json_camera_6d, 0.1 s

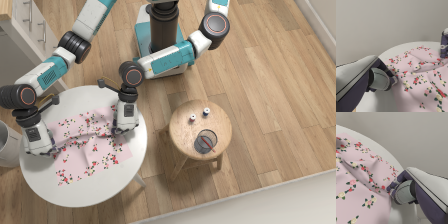R -388 125 750, -3 41 91, 27 88 -39, 0, tips 15 56 116, 24 56 121, 4 45 118, -8 29 65, -17 31 56. L -189 64 782, -46 48 75, -28 -88 39, 0, tips 23 -50 120, 16 -58 121, 7 -34 72, -8 -28 64, -17 -31 56. Camera 1387, 3 -40 -92
{"right": {"position": [-0.388, 0.125, 0.750], "rotation": [0.962, -0.236, 0.135, 0.271, 0.881, -0.387], "gripper": 0.000, "thumb": [0.015, 0.056, 0.116], "index": [0.024, 0.056, 0.121], "middle": [0.004, 0.045, 0.118], "ring": [-0.008, 0.029, 0.065], "little": [-0.017, 0.031, 0.056]}, "left": {"position": [-0.189, 0.064, 0.782], "rotation": [-0.841, 0.029, -0.540, -0.279, -0.879, 0.387], "gripper": 0.000, "thumb": [0.023, -0.050, 0.120], "index": [0.016, -0.058, 0.121], "middle": [0.007, -0.034, 0.072], "ring": [-0.008, -0.028, 0.064], "little": [-0.017, -0.031, 0.056]}}

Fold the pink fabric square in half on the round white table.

{"right": {"position": [-0.387, 0.124, 0.747], "rotation": [0.958, -0.251, 0.140, 0.287, 0.873, -0.394], "gripper": 0.000, "thumb": [0.019, 0.070, 0.106], "index": [0.020, 0.040, 0.115], "middle": [0.005, 0.040, 0.115], "ring": [-0.008, 0.029, 0.063], "little": [-0.016, 0.031, 0.057]}, "left": {"position": [-0.187, 0.064, 0.778], "rotation": [-0.842, 0.031, -0.539, -0.287, -0.871, 0.399], "gripper": 0.000, "thumb": [0.020, -0.077, 0.103], "index": [0.022, -0.027, 0.107], "middle": [0.007, -0.033, 0.070], "ring": [-0.008, -0.029, 0.063], "little": [-0.017, -0.030, 0.058]}}
